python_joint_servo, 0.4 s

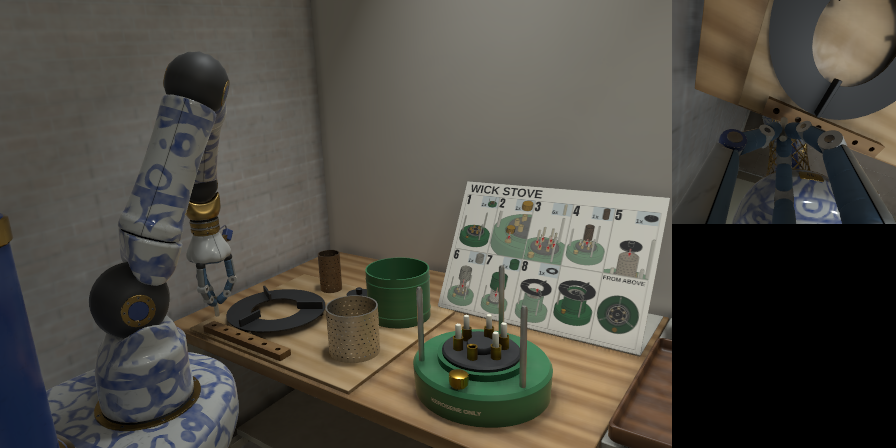R joints -150 -25 -119 126 -30 46 159, 387 140 90, 0 1 -100, -30 -95 -1, 4, tips 0 -11 147, 8 5 146, -8 5 146. Torso joints 533. Base. Camera -467 -661 559, 84 48 -27, 48 -88 -7
arm.servo_j([-2.619, -0.429, -2.069, 2.191, -0.526, 0.802, 2.769])
arm.gripper.move(0.004)
arm.move_thumb(0.000, -0.011, 0.147)
arm.move_index(0.008, 0.005, 0.146)
arm.move_middle(-0.008, 0.005, 0.146)
torso.move(0.533)
base.move(0.000, 0.000, 0.000)

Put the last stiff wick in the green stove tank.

arm.servo_j([-1.998, -0.118, -1.743, 2.171, -0.137, 0.949, 2.149])
arm.gripper.move(0.000)
arm.move_thumb(0.000, 0.001, 0.140)
arm.move_index(-0.007, -0.005, 0.135)
arm.move_middle(0.007, -0.005, 0.136)
